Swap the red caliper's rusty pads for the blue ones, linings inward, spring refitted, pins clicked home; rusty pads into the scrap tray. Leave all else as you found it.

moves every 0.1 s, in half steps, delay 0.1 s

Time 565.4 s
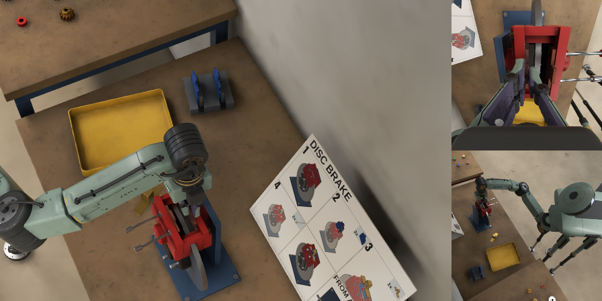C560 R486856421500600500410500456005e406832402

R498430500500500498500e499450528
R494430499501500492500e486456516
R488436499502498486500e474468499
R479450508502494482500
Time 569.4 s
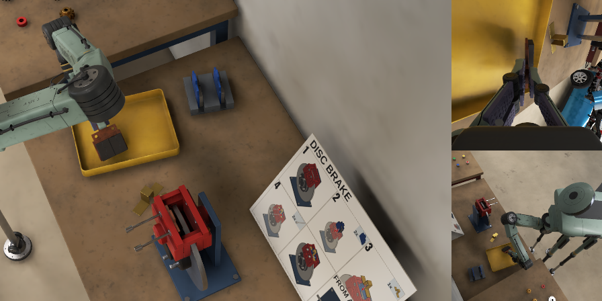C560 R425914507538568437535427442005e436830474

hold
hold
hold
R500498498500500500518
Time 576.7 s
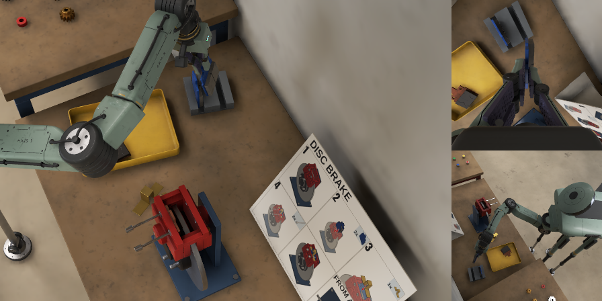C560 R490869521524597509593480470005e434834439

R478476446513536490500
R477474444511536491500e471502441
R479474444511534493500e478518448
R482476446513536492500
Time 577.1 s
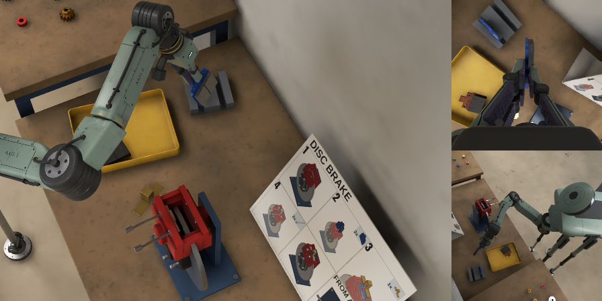C560 R485863508535593510578477442005e426834422

R482476446513536492500
R482474446513536494500
R481474444513536494500
R482476446513536494500
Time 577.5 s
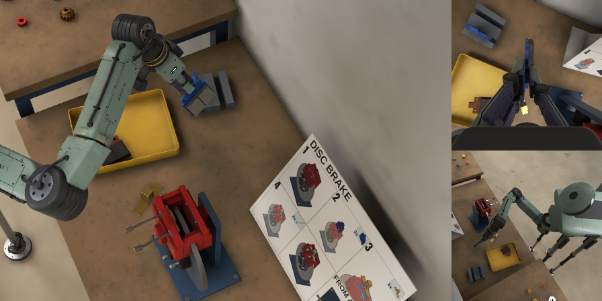C560 R481858496542590509559481421005e418834412

R482474446514536496500e459490460
R484472446514536496500
R486472445512536499500
R486472445512538499500
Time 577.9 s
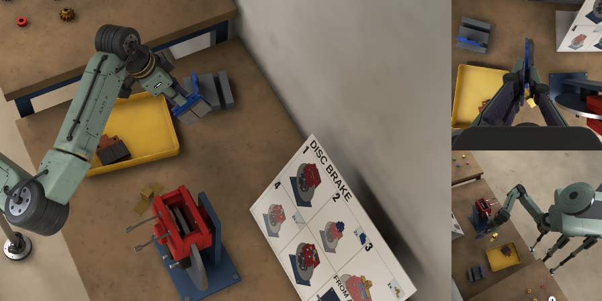C560 R477853485547588506535488407005e410832405

R488472447512538501500
R490470447512536501500e465486480
R490470447512536503500e466484482
R490468445512538503500e468484486
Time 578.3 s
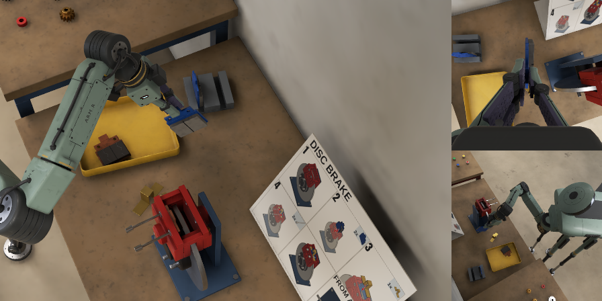C560 R475847473547588502509497400005e403830400

R492470449513536505500e473486489
R494472446513538505500
R498476446511536505500
R500478444511538505500
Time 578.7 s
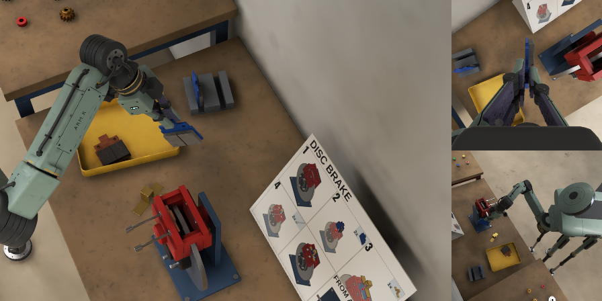C560 R473841462544590498481507402005e398827398

R504484445511536507500
R507486443511538509500e486486498
R512490444509536509500e488486499
R511492442509536509500e492490501
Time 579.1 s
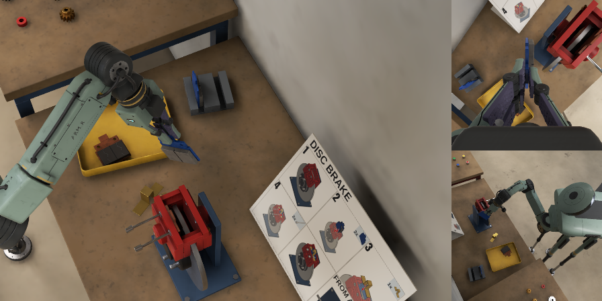C560 R474838450537593494455512411005e395825398

R515496440509536509500e496494502
R517498442509534511500e500494504
R519500441509536511500e505494507
R520500443509536511500e509496509
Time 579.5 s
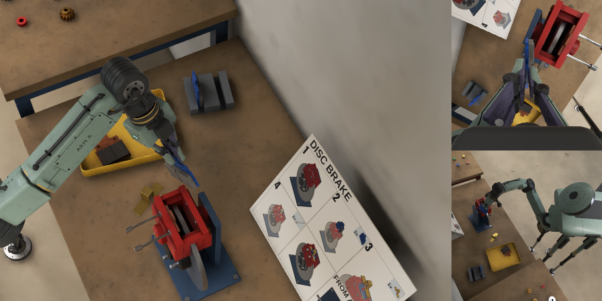C560 R477838437527596493433514427005e396824399

R519500441509536511500e511496509
R518498446509534509500e511494511
R516498450507530509500e511496511
R514498460507524507500e511498511
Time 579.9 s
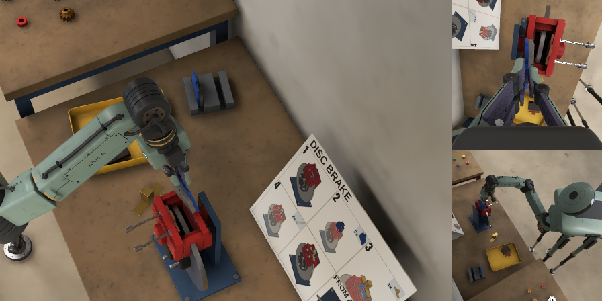C560 R481838425517598494415512448005e398823401

R508498479
R501498494500504500500
hold
hold
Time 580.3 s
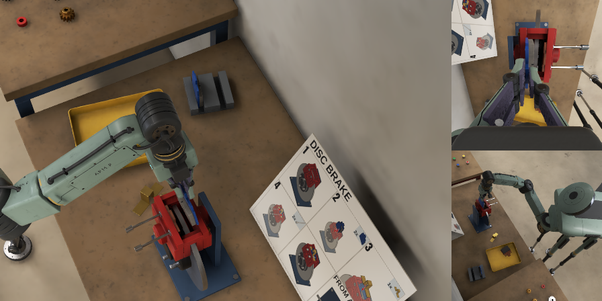C560 R483838421515599495411511455005e399823402

R500508504498500504500
R503518506497500508500
R505520505495500511500
R507514505495502509500
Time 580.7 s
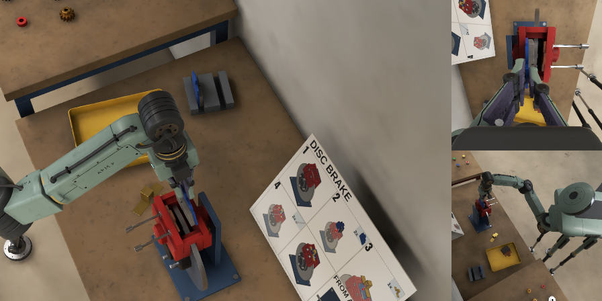C560 R483841422511599494411507455005e402824403

R507510505497502506500
R506510503
R502510504
R499508506
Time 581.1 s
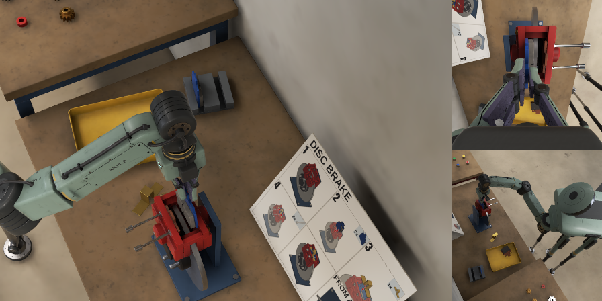C560 R485843423506599492410502456005e404824404

R497506506
R498508502
R502510496506498503500
R505512489513500507500
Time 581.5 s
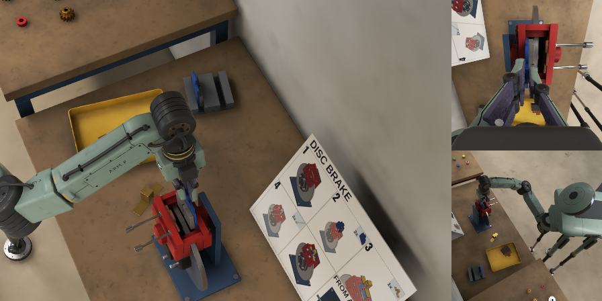C560 R484845423507599491410502456005e404826403

R507516489515500508500
R505518491511500507500
R504524496505500505500e504510498
R502532498e499510492
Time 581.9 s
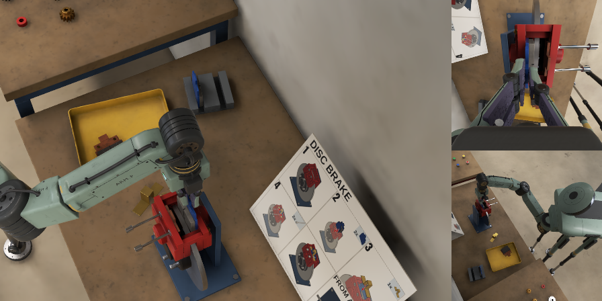C560 R485849421501600500410501456005e406829403

R500536500
R498534500
R500526500
R500520498
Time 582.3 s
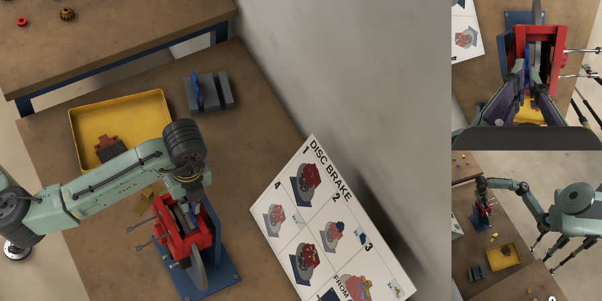C560 R485857421501600500410501456005e405833400

hold
hold
hold
R500500500500500500514
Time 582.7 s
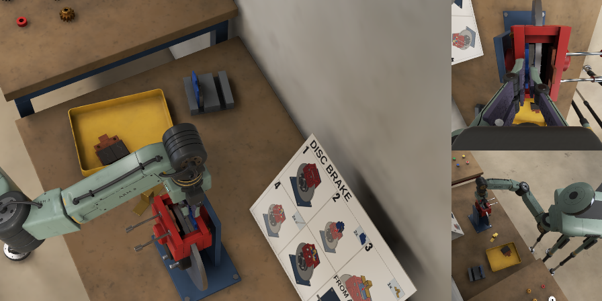C560 R486859421501600500410501456005e405833400

hold
hold
R500496500
R500480500
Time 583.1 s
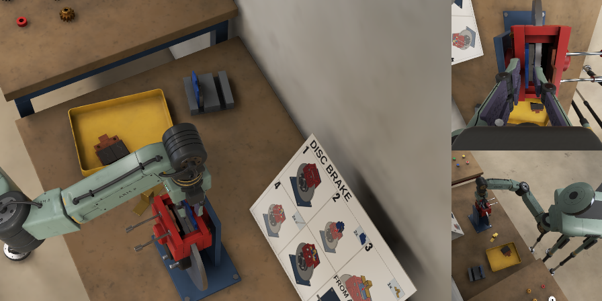C560 R486858421501600500410501456020e405833400

R498462500
R490458497
R479464490
R468484484e472488485
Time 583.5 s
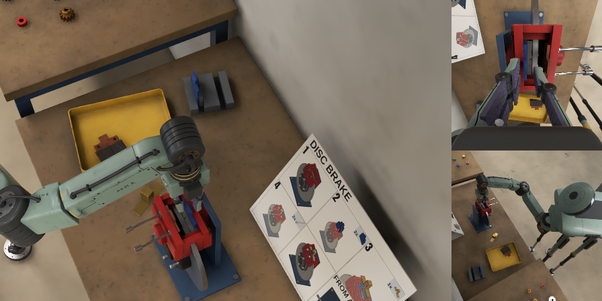C560 R483851420501600500410501456020e404830401

R461502480e461496474
R470522483
R483532492
R494536497500500502500
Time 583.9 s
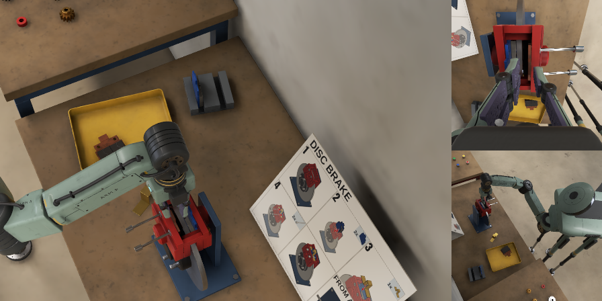C560 R477854417501600500410501456020e398831396

R498530498
R500518500
hold
hold
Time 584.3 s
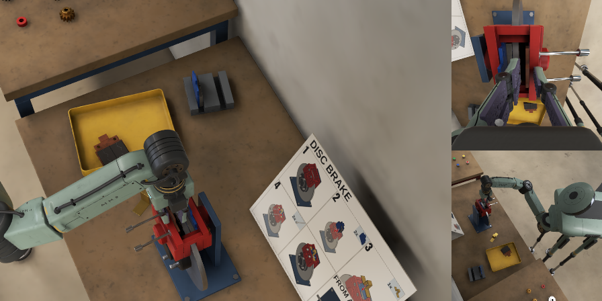C560 R477858417500600500410500456020e398834395

R500500500500500500480
R500502500
hold
hold
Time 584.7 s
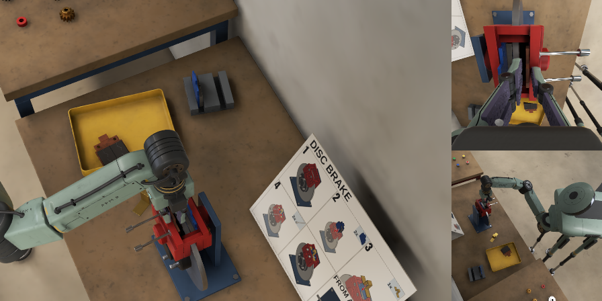C560 R477859417500600500410500456006e398834395

hold
hold
hold
hold
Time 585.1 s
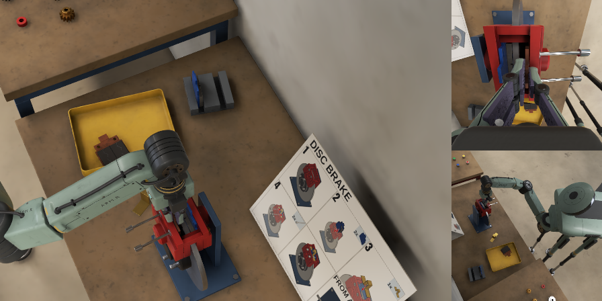C560 R477859417500600500410500456005e398834395

hold
hold
R500476500
R500452500
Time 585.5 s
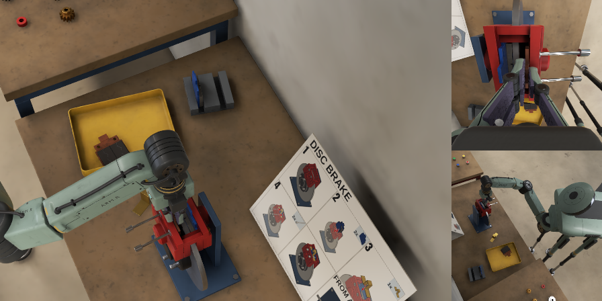C560 R477857417500600500410500456005e398833395

R500434502e507460523
R498430500500500498500e499452526
R494430499501500492500e484458516
R486436500504500483500e472472499
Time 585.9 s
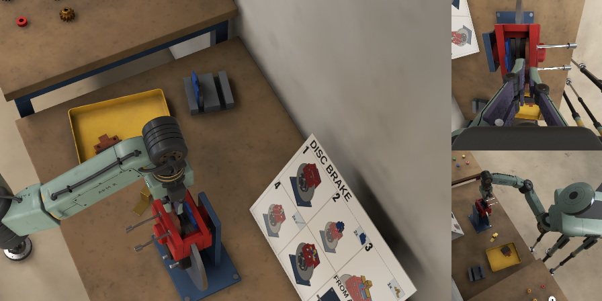C560 R477845417501600500410501456005e399827399

R480452514504496481500e464486486
R472470533502490484500e461496480
R465488562498482482500e461502478
R456498586496478482500e461506478
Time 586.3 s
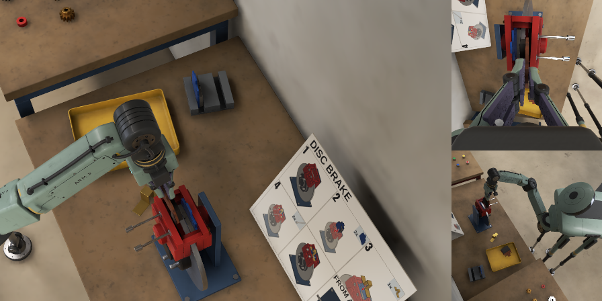C560 R472836422514599502413513452005e392823397

R451504598496474480500e467508480
R451508600496474480500e476510483
R455520600496472482500e486514487
R459532599494472483500e497514492
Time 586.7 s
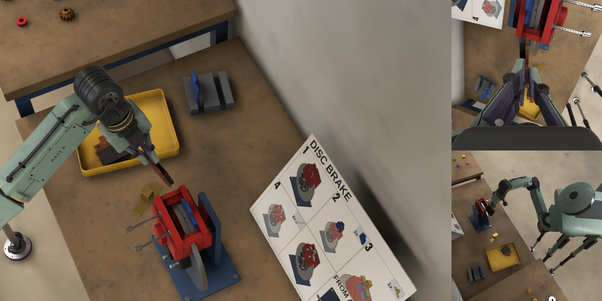C560 R461839445530595502429524434005e384825392

R461546601492472483500e505516493
R467556596492474485500e514514496
R474564590495472489500e522518499
R480570585499470492500e528524501
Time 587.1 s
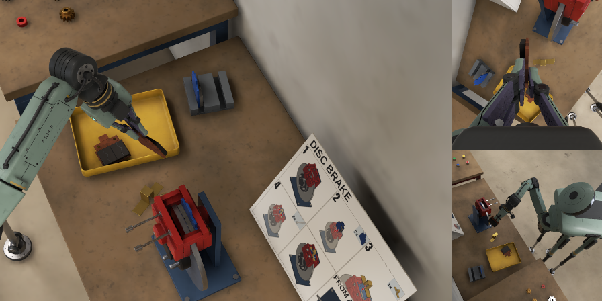C560 R454850465540591503446527420005e386828391

R485574582506468499500
R491572576513466505500
R497564565519468510500
R500558556524470513500
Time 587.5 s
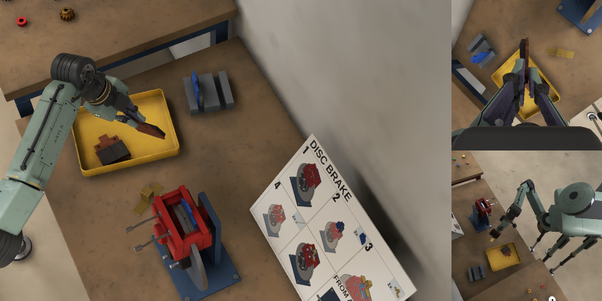C560 R452865481536591519466532412005e395839391

R504556550524470513500
R504558548525470511500e530588497
R504560548527472511500e524590499
R504560548529474509500e518598500
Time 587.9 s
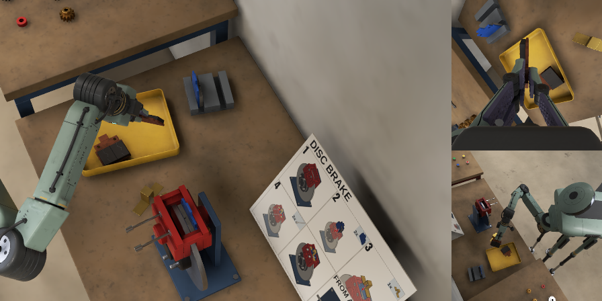C560 R453878491521588542481546413005e402857391

R504562548529474507500
R501566546531474504500
R501566544530476503500
R501568542529476503500e496604517
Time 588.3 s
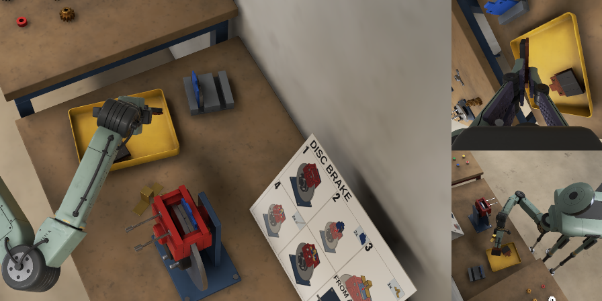C560 R453890500509579561493562421005e404874392

R500570534523482503500e490586515
R499570522516488502500e486572516
R499562510508494501500e483556508
R500556504504498500500e482540504
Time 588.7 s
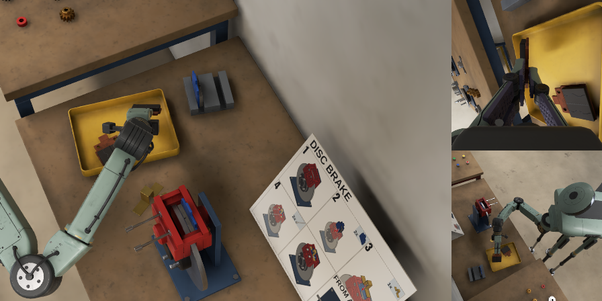C560 R453907507499569573501573431005e402896396

R500546500e484528502
R500538498e486522502
R500522500
hold
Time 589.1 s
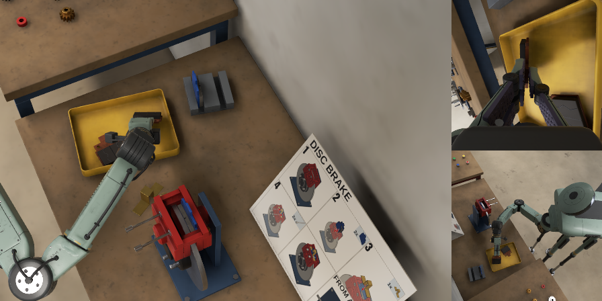C560 R454915507499569573501573431005e399900396

hold
hold
R498498500502500500518
hold
hold
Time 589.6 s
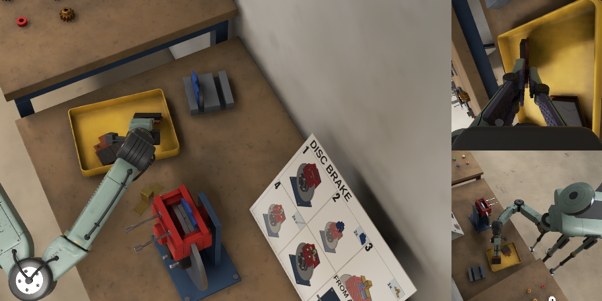C560 R453915507500568573501573432008e399901396

R500496496
R500484484
R502470468
R504462463498502500500
